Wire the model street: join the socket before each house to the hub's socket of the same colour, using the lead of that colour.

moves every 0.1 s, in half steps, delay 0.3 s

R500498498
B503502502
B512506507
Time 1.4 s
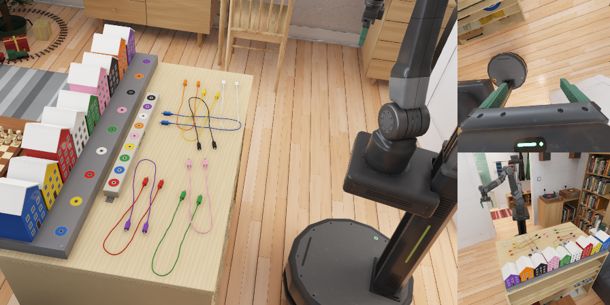C544 R646713634500600500535500594110e650616550

B525513515
B537519522
B546524527
B552527531
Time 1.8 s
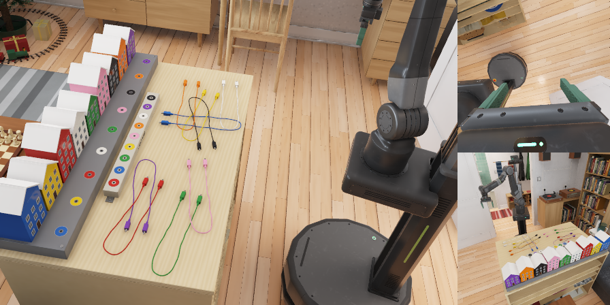C544 R642713634500600500534500594110e648616550

R500500498 B555529533
B555530533
B551528531
B545524527
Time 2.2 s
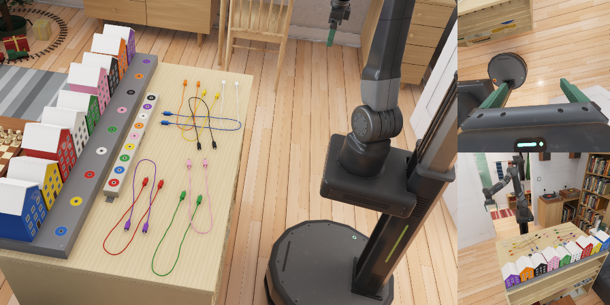C544 R609713628500600500526500597110e625616545

B537519522
B527514516
B515508509
hold
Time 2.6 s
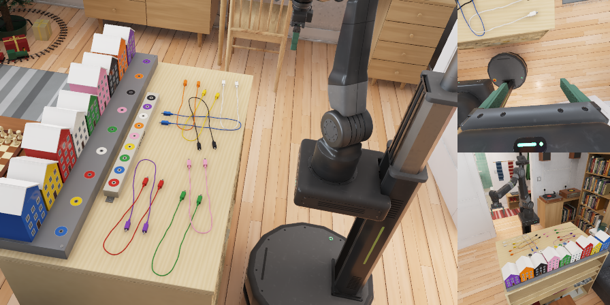C544 R576713618500600500517500599110e598616537

hold
hold
hold
hold
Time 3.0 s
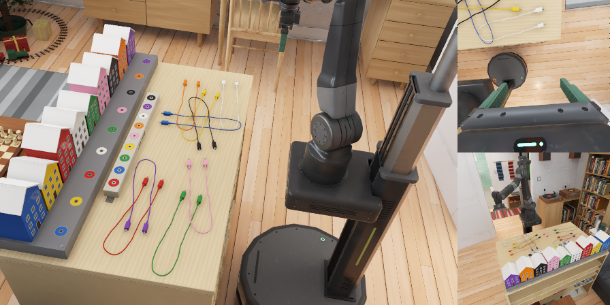C544 R568713615500600500515500599110e589616533

hold
hold
hold
R500504498
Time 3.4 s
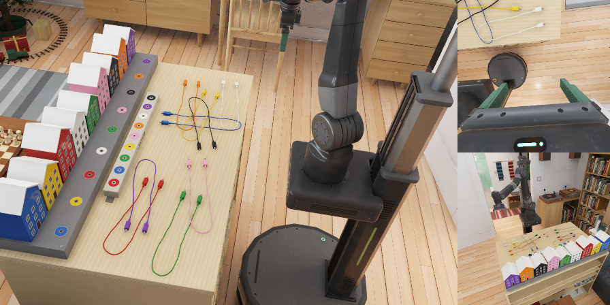C544 R568713615500600500515500599110e589616533

R500512498e500514500
R500522498e500526498
R500532498e501536498
R501540498e500540500
R501548496e499544502
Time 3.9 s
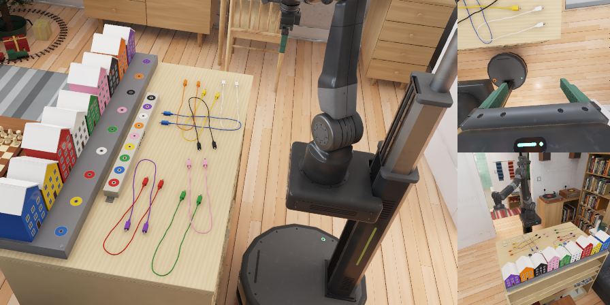C544 R568715615500600500515500599110e589617534

R499552496e499544502
R500546498e499544502
R500544498e500542502
R500538498e500540500
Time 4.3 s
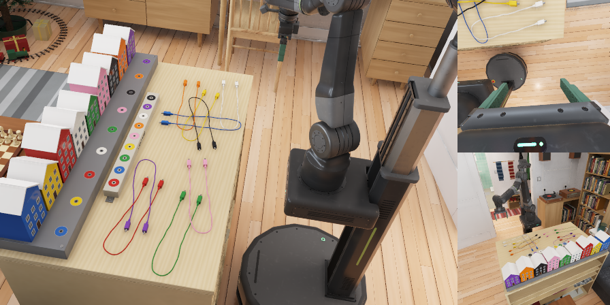C544 R568725615500600500515500599110e589625534

R500540498e500540500
R500538498e500540500
R501536498e500540500
R501534498e501540498
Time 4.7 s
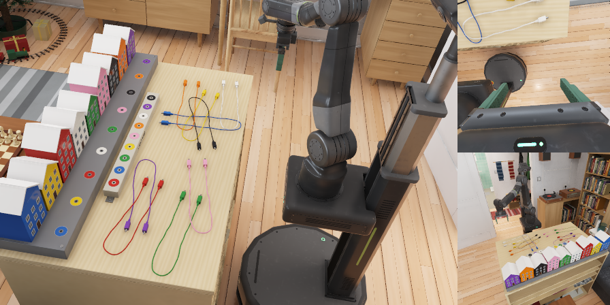C544 R568734615500600500515500599110e589635534

R500540498e500542500
R500544498e500542500
R500542498e500542500
R500540498e500542500
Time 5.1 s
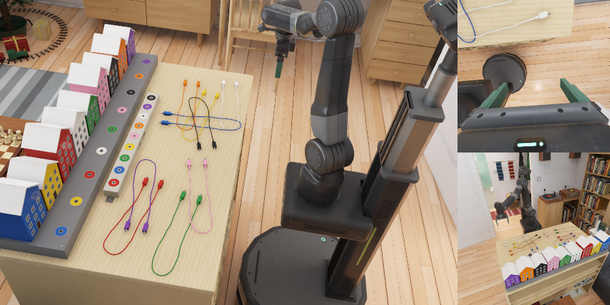C544 R568743615500600500515500599110e589643534

R500538498e500542498
R500538498e500542498
R501542498e500542500
R501542498e500542500
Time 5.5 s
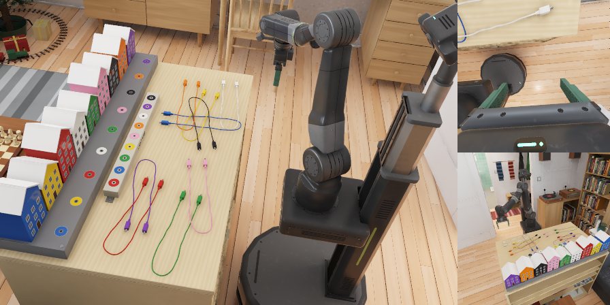C544 R568752615500600500515500599110e589652534

R500542498e500542500
R499540496e500542500
R499540496e500542500
R500538498e500542500
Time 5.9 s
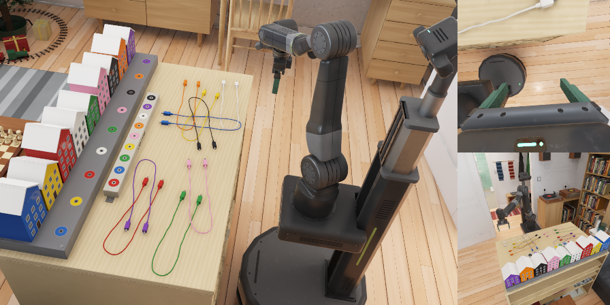C544 R568761615500600500515500599110e589661534

R500536498e500542500
R500532498e501540498
R500524498e503534495
R501512498e501520498
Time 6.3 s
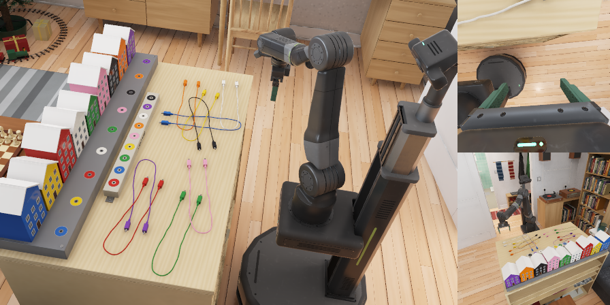C544 R568770615500600500515500599110e589670534

R501504498
hold
hold
R500500498
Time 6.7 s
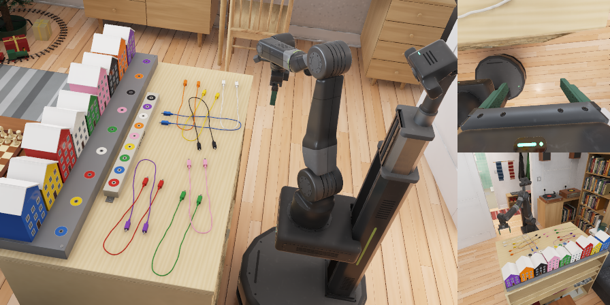C544 R568774615500600500515500599110e589677533

hold
R500494498500500500460
R500482498500500500460
R500460498502500500460
R499430496502498500460
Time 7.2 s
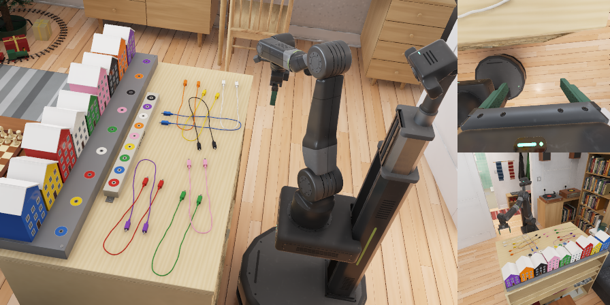C544 R568774615500600500515500599110e589677533

R491408488502494500460
R474400469504490499460
R454412445508486498466
R437444422510480498500
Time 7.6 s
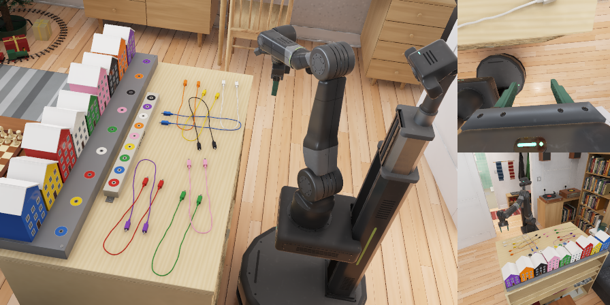C544 R567763615500600501514499599068e590676530

R425474409511474495500
R418492404513468493500
R418498402515464492500
R418502402517462492500
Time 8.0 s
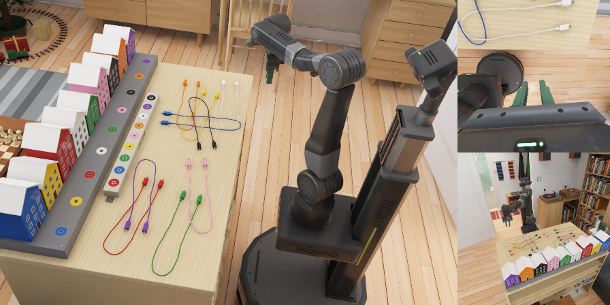C544 R557748602501600507501493600024e595674518

R418502402516462490500
R418502402516462488500
R416502403516462488500
R416500403515462486500
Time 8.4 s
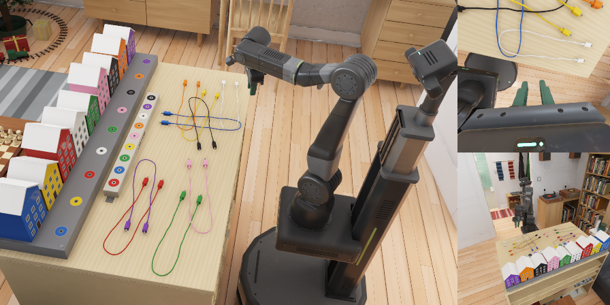C544 R539747581505598520474482595024e601673508

R418502402515462484500
R416502403514462482500
R416502403512464483500
R416502403512464481500
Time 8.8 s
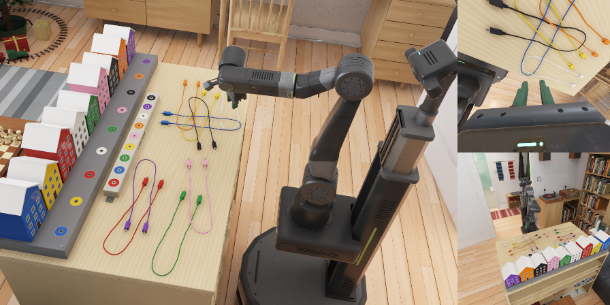C544 R522747561508594533447476582024e602673508

R416502403513464478500
R416502403513466478500
R416502403513466478500
R416500404513468476500
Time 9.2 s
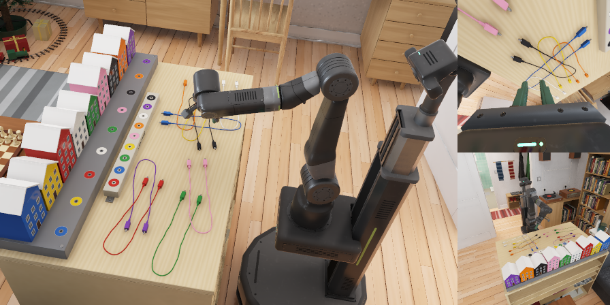C544 R504747540510589545425477562024e589674507

R416502404513470474500
R418502404511474477500
R418500404510478481500
R418500404507482484500
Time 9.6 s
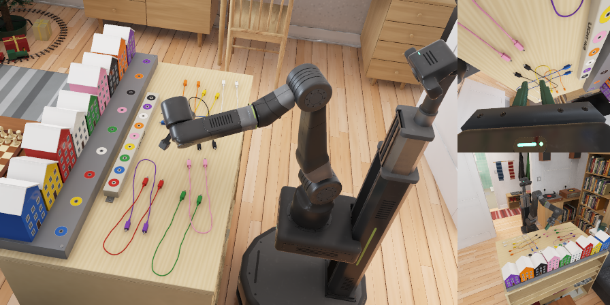C544 R486747519512581557409486539024e570678499

R421502406506486488500
R424508413504490493500
R436516429501494496500
R460526460
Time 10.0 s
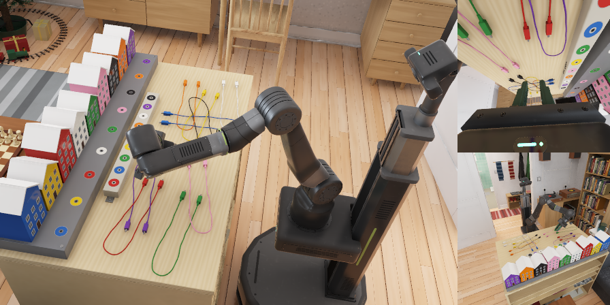C544 R468747498514576564403498524024e550689486

R483528488
R497518503
R501508504
hold
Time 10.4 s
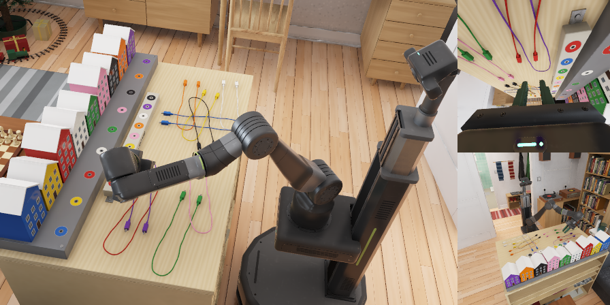C544 R456751485514574565402500521024e535702475

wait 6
R503498503
R505498503
hold
R502498501
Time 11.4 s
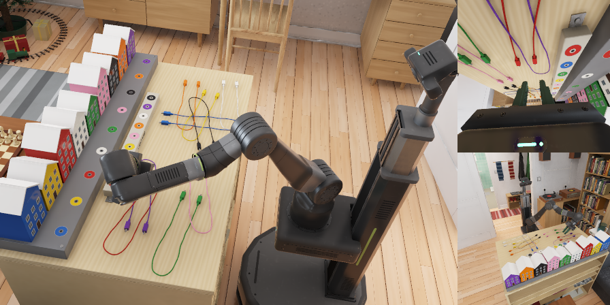C544 R456753485514574565402500521024e535703475

hold
hold
R497500503
R493504504500498500500
R494510508
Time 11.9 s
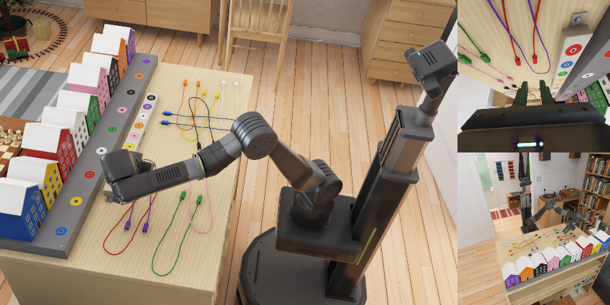C544 R456753485514575565402500521024e535703475

R500518508
R505536513
R506556517
R505566523
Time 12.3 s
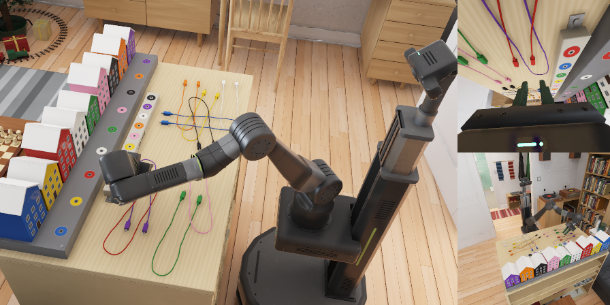C544 R454755486513574565402500520024e534703475

R505568523
R506552519
R505532513
R504514507
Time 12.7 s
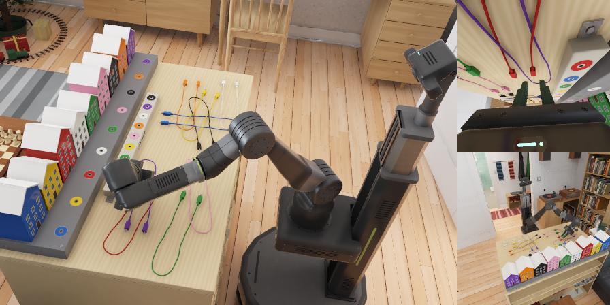C544 R455767490513574566402500520024e533703476

hold
hold
R502498501500500500476
hold
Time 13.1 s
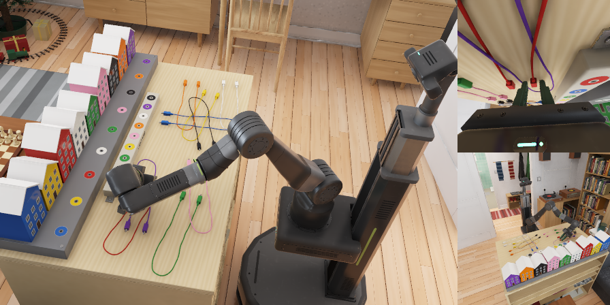C544 R456774492513574565402500520024e533704477

hold
hold
hold
hold
R502486501496500501500
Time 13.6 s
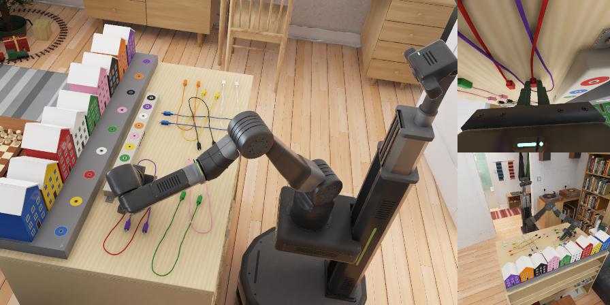C544 R456774492513574566402500520012e533704477

R502474501490500502500
R500468502471504507500
R500470502447510512500
R500468502433518520500
R500466500427528523500
R500466498428540527500
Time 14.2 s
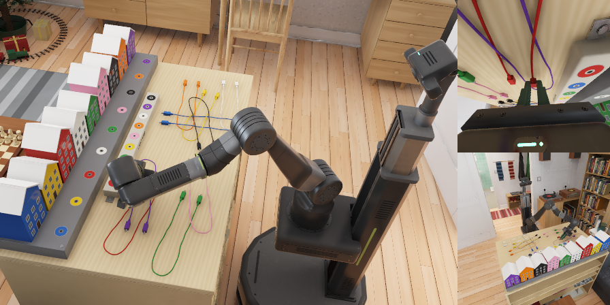C544 R456770492512581558402500521012e535701480

R497466497433548530500
R494466493442554534500
R489468490449558538500
R483472488457562543500
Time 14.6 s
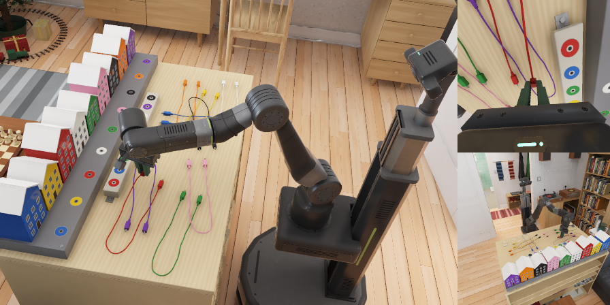C544 R455763492504599510408499540012e544691493

R478474487463564544500
R471484482471568544500
R467494481481570541500
R469502483489562533500
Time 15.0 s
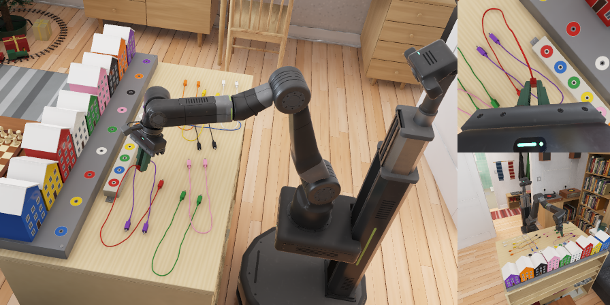C544 R453757490472593476434499575012e560682502

R472502484496550526500
R472506486498544519500
R468510487498542517500
R455520490499538515500
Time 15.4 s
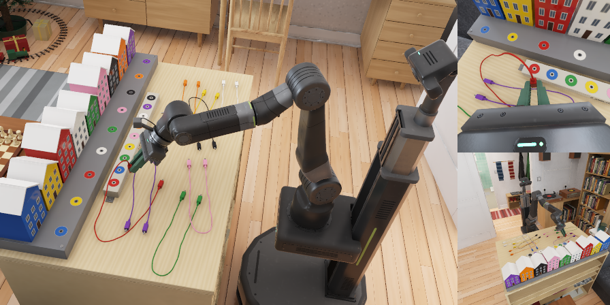C544 R446755487437576485477500597012e570678500

R453526492500528508500
R465522498499514504500
R484510504
R495502505
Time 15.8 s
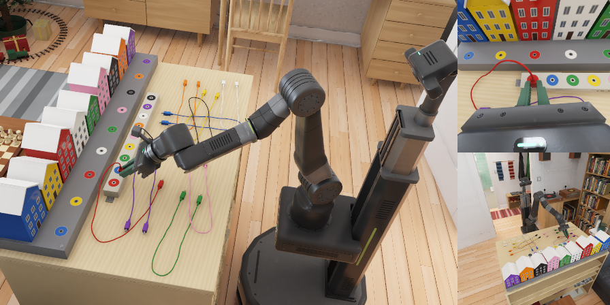C544 R438758484427568506508500600012e563681495

hold
hold
hold
hold
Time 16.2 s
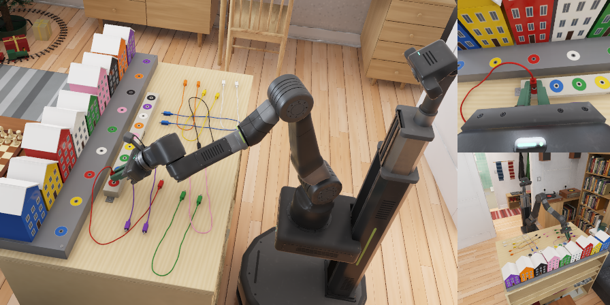C544 R433761484426567510514500599012e558684493

R502502500
R502508500
R502512500
R502512501
R502514501
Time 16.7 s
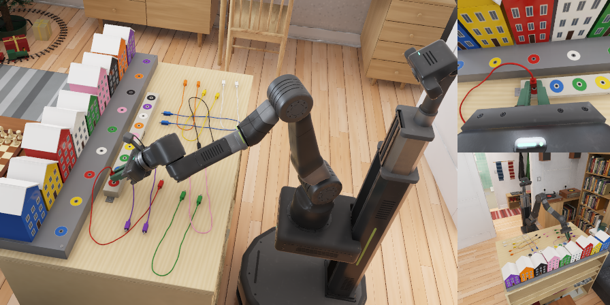C544 R433762484426567510514500599012e557684493

R502520501
R502526501
R502532501
R502532501
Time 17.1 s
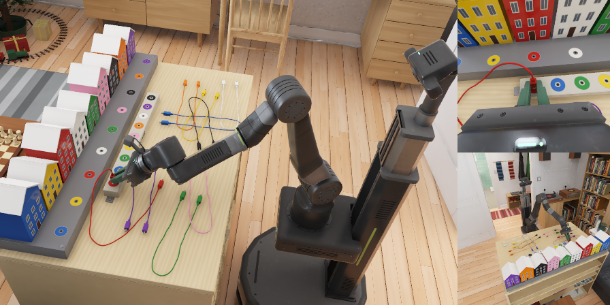C544 R433764484426566510514500599012e556684493

R500524502
R502510501
R502498501
R502496501
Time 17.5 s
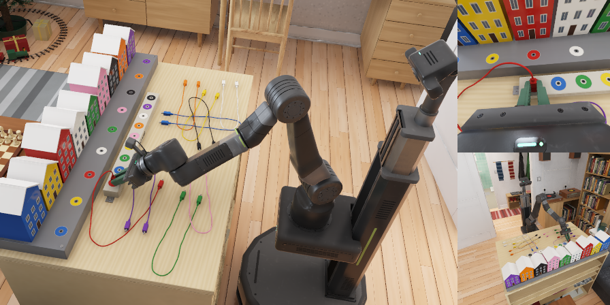C544 R433766484425565510514500599012e555684493

hold
hold
R502496501500502500512
hold
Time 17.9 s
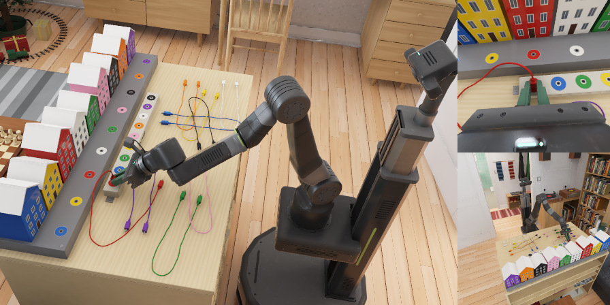C544 R433766484426567510514500599012e556685493

hold
hold
hold
hold
hold
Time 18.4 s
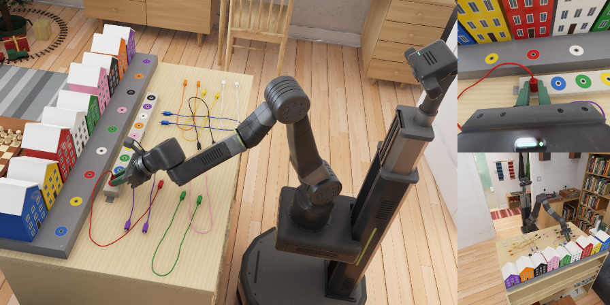C544 R433766484426567511514500599024e556684493

R510490500
R524480497
R546464487499508496500
R561456478497520488500
R557464464493544479500
R552478457489568470500
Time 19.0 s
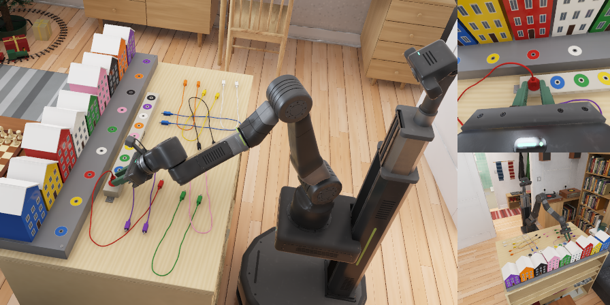C544 R435764483426567511514500599024e558683493

R544488453481578463500
R538494452474576461500
R535498455466572461500
R531498458459570464500
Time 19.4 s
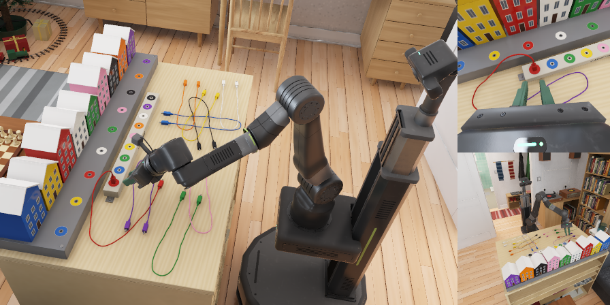C544 R447757477442577527543501590024e563682488

R528498461450568469500
R526500461442564472500
R524502464437560478500
R523502466433556485500
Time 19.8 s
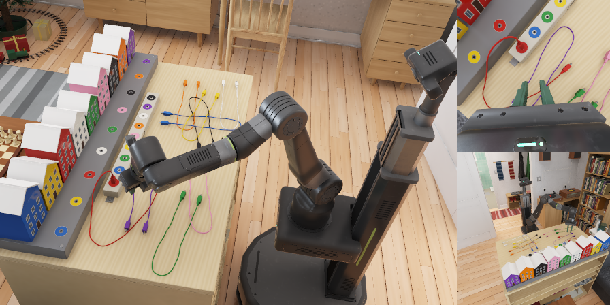C544 R454756467481595527583501555024e551689481

R521506468428550490500
R519512469423542495500
R514518470420530500500
R511520475423520504500
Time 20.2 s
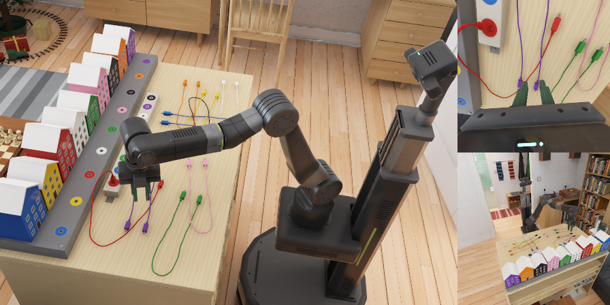C544 R459757458501599486599501514024e549689486

R504524483442510505500
R501526487462504505500
R501520494480502503500
R501508498
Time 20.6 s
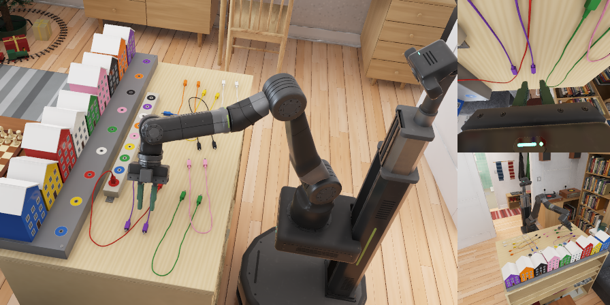C544 R462760452494577436600500491024e554685497

hold
hold
hold
hold
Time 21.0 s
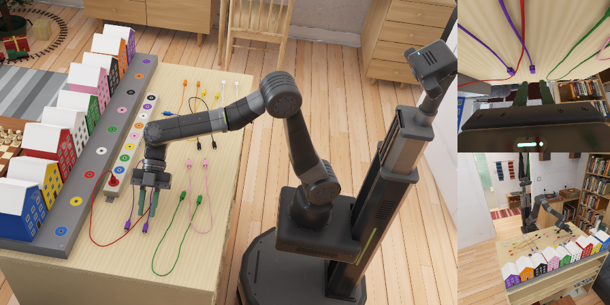C544 R462764450491564424599500489024e552685499

hold
R501506498
R501516494
R499530488
R498538484500498500500
R501536485
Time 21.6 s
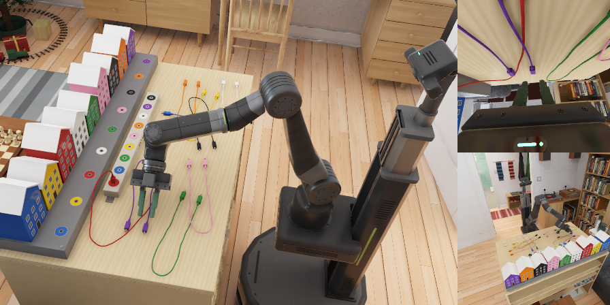C544 R462765449491564424599500489024e552686499

R502522491
R503508497
R502502500
hold
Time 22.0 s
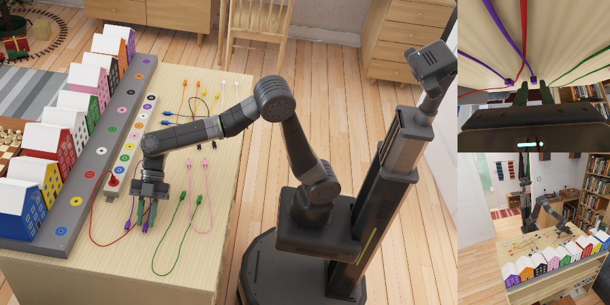C544 R461773446492565424599500489024e548688497

R502498500500500500476
hold
hold
R500498502
hold
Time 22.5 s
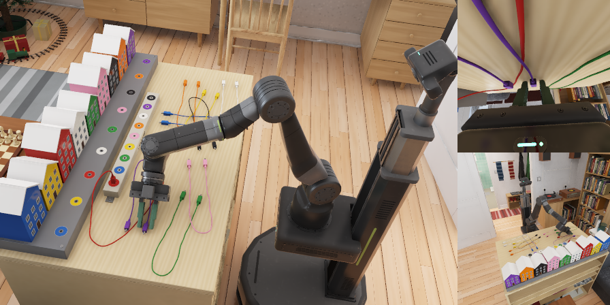C544 R462774446492565424599500489024e548688497

hold
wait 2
R502484501
R503466503502500500500
R501438512516498498500
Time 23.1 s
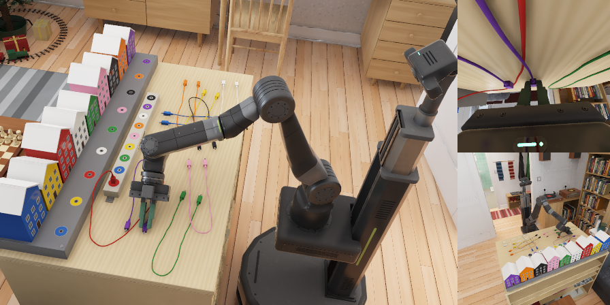C544 R461774446492565424599500489012e547688497

R500420529533492499500
R500422562553484498500
R497442595569476498500
R495468618575466503500
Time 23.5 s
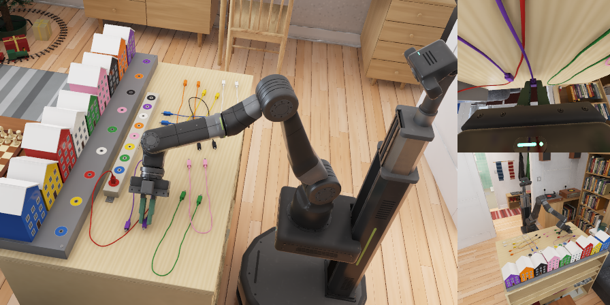C544 R461767447493568427599499490012e550687497

R495490628574458508500
R496502632569452513500
R496502632563448516500
R496500634558448519500
